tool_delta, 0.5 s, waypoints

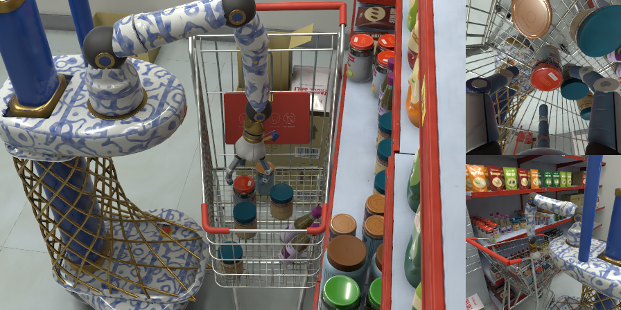R -35 1440 1367, -18 98 -4, 13 -1 -99, 92, tips 0 -53 147, 47 28 147, -47 28 147. Base. Camera 1593, -4 70 71, 100 5 0

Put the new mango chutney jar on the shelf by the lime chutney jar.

R505504553500500500487t500505500i493495500m507496500 B500500500
